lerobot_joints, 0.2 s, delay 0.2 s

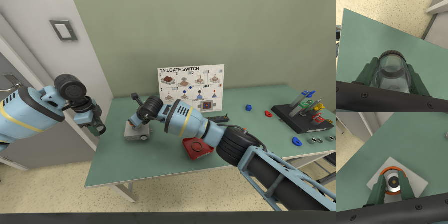R joints 84 -2 -71 72 -131 58 12, 569 171 109, 36 55 -75, 83 -55 0, 26. L joints 83 52 -56 103 75 -105 149, 488 311 150, -1 0 -100, 97 26 -1, 56. Torso joints 448. Base. Camera 171 0 565, 71 0 -71, -1 -100 0
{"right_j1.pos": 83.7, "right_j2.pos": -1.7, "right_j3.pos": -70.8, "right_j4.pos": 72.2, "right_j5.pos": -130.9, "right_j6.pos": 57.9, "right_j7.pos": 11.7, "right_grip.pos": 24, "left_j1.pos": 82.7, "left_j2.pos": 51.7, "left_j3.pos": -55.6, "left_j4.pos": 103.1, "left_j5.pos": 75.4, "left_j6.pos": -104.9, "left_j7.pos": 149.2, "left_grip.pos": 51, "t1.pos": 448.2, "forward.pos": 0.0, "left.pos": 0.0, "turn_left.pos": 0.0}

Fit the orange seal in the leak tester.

{"right_j1.pos": 83.1, "right_j2.pos": -1.5, "right_j3.pos": -71.1, "right_j4.pos": 71.9, "right_j5.pos": -131.2, "right_j6.pos": 57.2, "right_j7.pos": 11.5, "right_grip.pos": 27, "left_j1.pos": 82.7, "left_j2.pos": 51.7, "left_j3.pos": -55.6, "left_j4.pos": 103.2, "left_j5.pos": 75.4, "left_j6.pos": -104.9, "left_j7.pos": 149.2, "left_grip.pos": 42, "t1.pos": 448.2, "forward.pos": -0.1, "left.pos": 0.1, "turn_left.pos": 0.0}
